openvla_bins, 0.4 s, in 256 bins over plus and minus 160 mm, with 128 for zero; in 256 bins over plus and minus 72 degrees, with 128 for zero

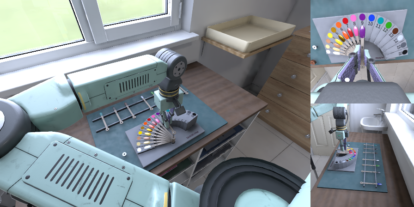R 48 67 564, 3 71 70, 90 -32 29, 7. Base. Camera 546, -3 -71 -70

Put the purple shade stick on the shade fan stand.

129 142 141 128 128 128 1 128 128 128
